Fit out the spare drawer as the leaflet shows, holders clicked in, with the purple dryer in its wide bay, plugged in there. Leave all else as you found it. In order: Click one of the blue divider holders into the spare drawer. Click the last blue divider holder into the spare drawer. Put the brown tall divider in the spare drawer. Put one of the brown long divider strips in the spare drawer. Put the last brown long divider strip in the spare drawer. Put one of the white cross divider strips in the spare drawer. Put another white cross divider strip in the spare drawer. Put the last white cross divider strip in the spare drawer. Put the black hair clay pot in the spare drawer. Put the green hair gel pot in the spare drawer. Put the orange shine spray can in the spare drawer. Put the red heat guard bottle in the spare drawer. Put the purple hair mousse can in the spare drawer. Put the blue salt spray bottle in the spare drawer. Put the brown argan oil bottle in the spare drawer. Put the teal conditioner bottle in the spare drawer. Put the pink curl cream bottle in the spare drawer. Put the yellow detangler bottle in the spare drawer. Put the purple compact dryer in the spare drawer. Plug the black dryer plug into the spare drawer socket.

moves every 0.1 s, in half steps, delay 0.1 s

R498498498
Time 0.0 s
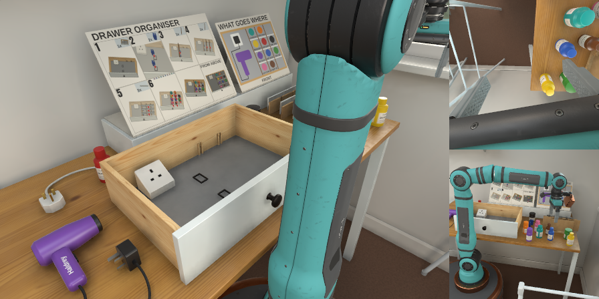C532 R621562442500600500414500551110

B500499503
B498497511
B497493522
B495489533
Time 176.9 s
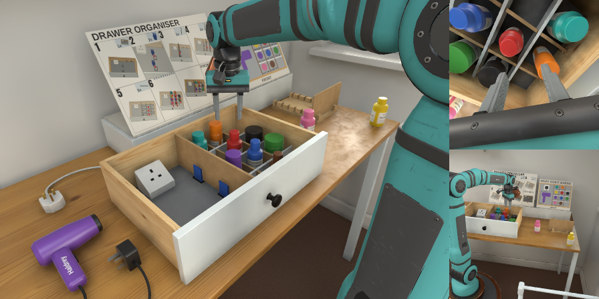C532 R506589439499600500400499500053

R654496566502500498503
R654498568
R654500568500500498503
R654500568
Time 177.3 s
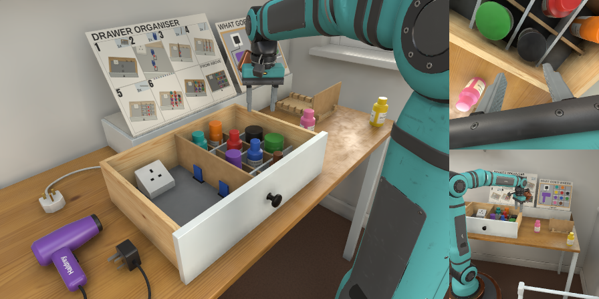C532 R530588449499600500400499500059

R654502568500500498503
R650504566
R642508561
R617512550
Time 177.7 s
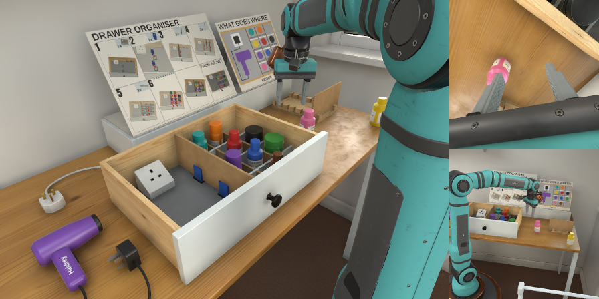C532 R553589460498600500400498500062

R589516537
R552514521
hold
hold
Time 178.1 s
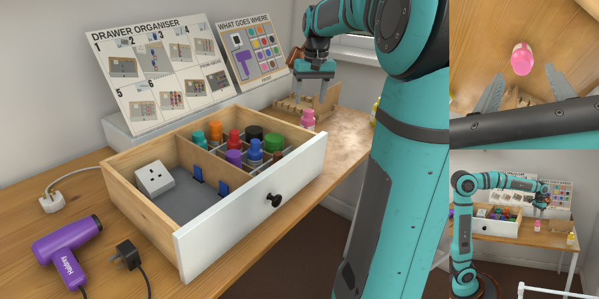C532 R564591464499600500400499501062

hold
hold
R500498498
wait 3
R498496498
hold
hold
R496520498500500500492
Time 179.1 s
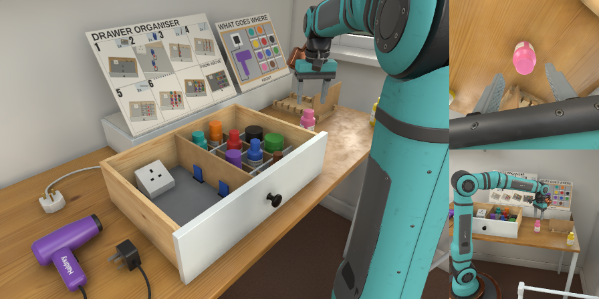C532 R565591464499600500400499500062

R496544498
R496562498
R498562498
R498544496
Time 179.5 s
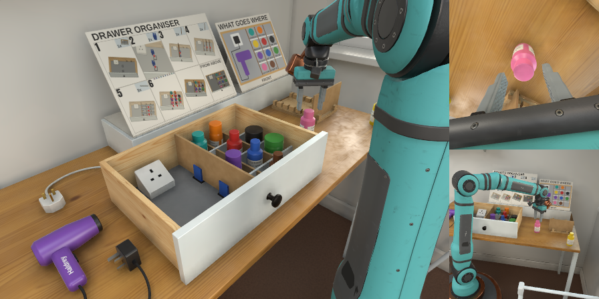C532 R564600464499600500400499500054

R500524498502500498460
R500508498502500498460
R500500498500500500467
R500500498500500500500
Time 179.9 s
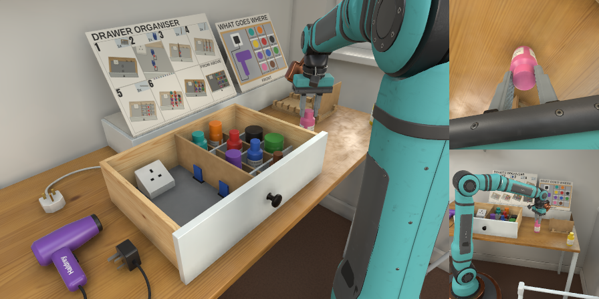C532 R564603464500600500400500500031

R500496498
R498478498
R498450496
R495408489
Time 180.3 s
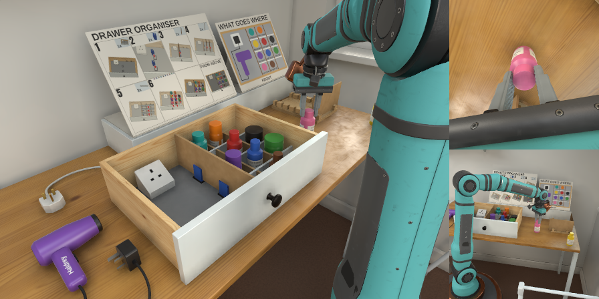C532 R564600464500600500400500500031

R488376479
R476360459
R462360438
R447378412
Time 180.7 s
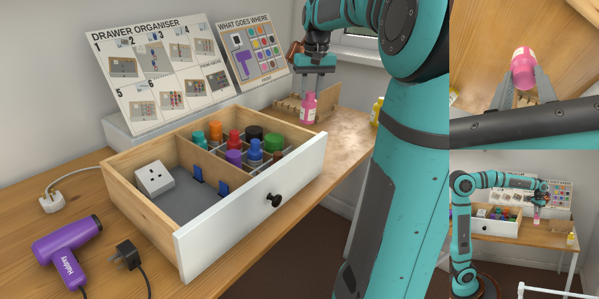C532 R561581460500600500400500500031

R435402391
R423432373
R417456365
R414476358
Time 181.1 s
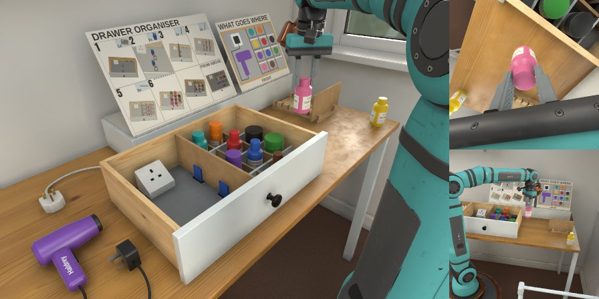C532 R550568442500600501400500500031

R412488356
R413494354
R413498354
R413500354
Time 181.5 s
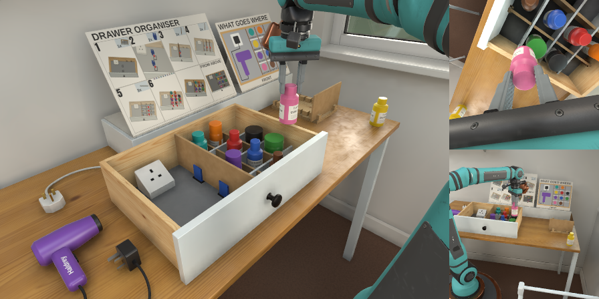C532 R536567420500600501400500500031

R414502356
R416504359
R419508365
R433514389
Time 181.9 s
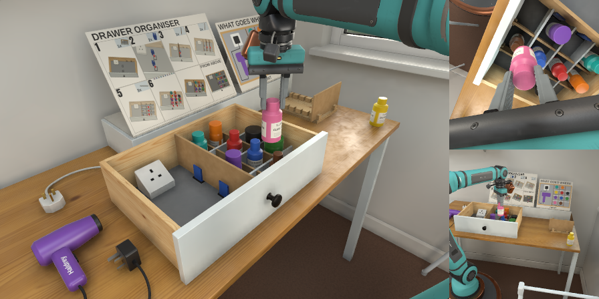C532 R522567398501600501400501500031

R450518416
R471514451
hold
R495502489
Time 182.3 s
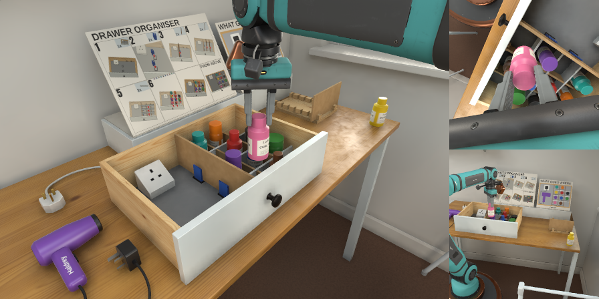C532 R516569388500600500400500500031

hold
hold
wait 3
R500524500
R500554500
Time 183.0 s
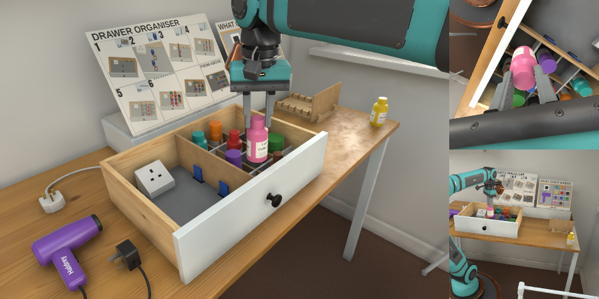C532 R516570387500600500400500500031

R500592500
R500616500
R500622498
R500614498
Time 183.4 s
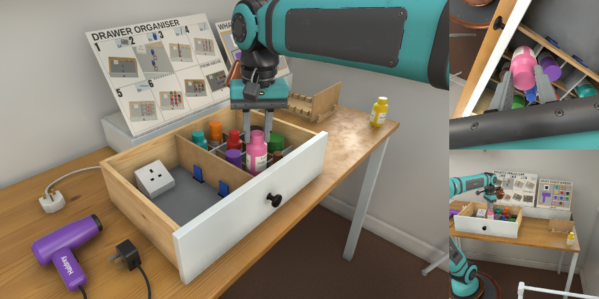C532 R516584388500600500400500500031

R500588498
R500564498
R500536498
R500518498500500500510
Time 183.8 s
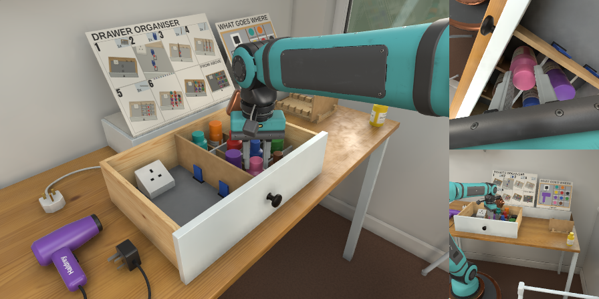C532 R516598388500600500400500500031

hold
hold
hold
hold
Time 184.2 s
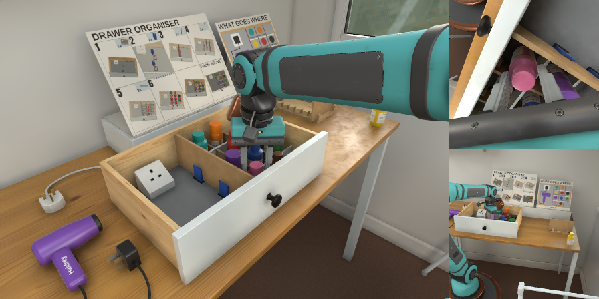C532 R516600388500600500400500500041

hold
R506474501
R513452507
R541430532
R570424558500502500503
R598436583500506500500
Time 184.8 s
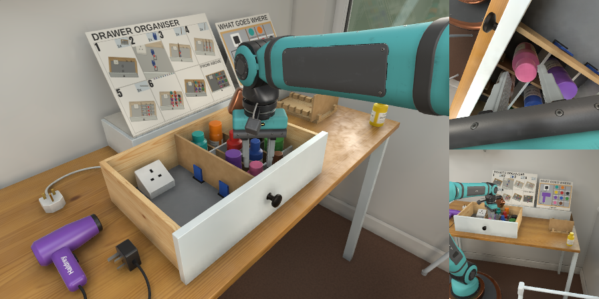C532 R519593390500600500400500500041

R616452599500510500505
R628472608500510498500
R633484610500510498500
R635494613500510498500
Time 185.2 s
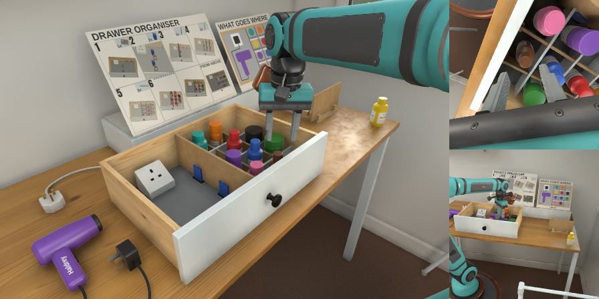C532 R536586405499600500400499505046

R637498613502510498500
R637500613502508496500
R637500613502508496504
R635500611500508496500
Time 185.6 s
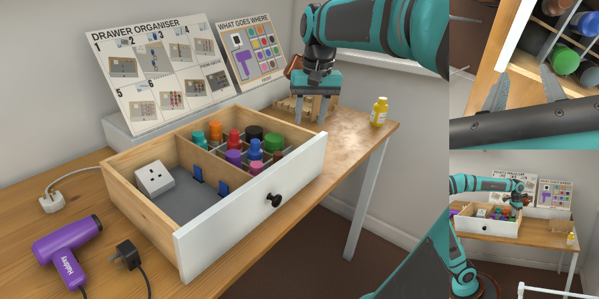C532 R557585423499600500401499510046

R635500613500508498500
R635500613500508498500
R635500613500508498503
R635500613500508498500
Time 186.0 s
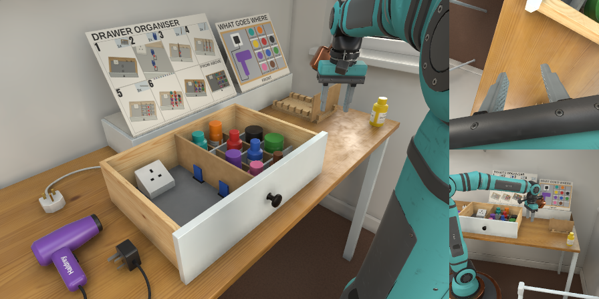C532 R578585440499600500401499514053

R635500613500510498500
R635500613500510498500
R635502613500510498503
R635504613502508498500
